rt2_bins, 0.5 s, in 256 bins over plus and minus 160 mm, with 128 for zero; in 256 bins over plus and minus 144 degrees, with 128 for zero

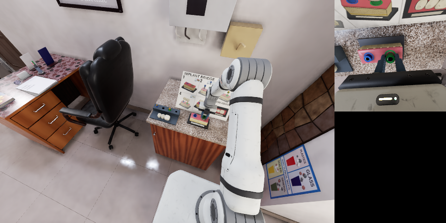R 609 124 82, -1 0 -100, 1 -100 0, 24. Base. Camera -5 178 814, 59 23 -77, 36 -93 0

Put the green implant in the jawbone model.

0 128 128 127 128 128 107 254 128 128 128
